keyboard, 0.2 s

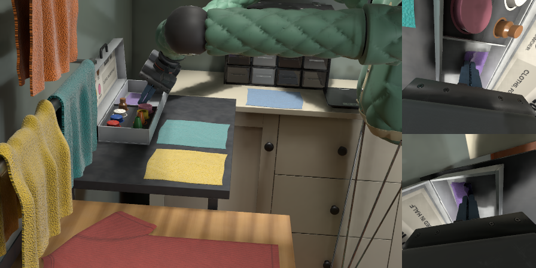R -148 669 2107, -49 87 3, 87 49 -6, 2. L -158 670 1967, -49 87 4, -87 -49 7, 2. Base. Camera 708, 2 37 93, 100 -4 0

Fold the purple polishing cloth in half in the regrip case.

R> d7 f6 s1 l1 L> d8 f6 s1 l1
